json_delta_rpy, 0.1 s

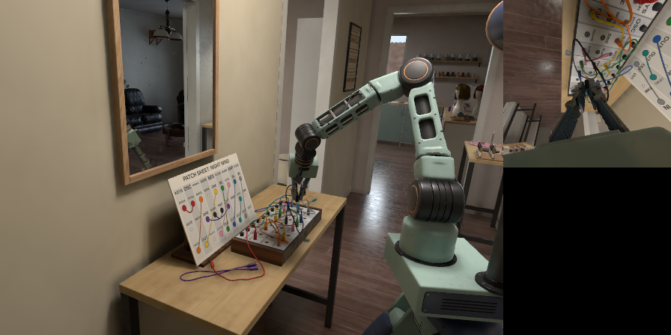R 354 -365 997, 3 -49 -87, 100 7 0, 11. Base. Camera 430 883 1450, 8 -96 -28, -100 -9 3

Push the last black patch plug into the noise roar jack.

{"arm": {"position": {"x": 11.5, "y": -0.9, "z": -7.6}, "rotation": {"roll": -1.5, "pitch": 0.2, "yaw": -3.2}, "grip": 0.00}}
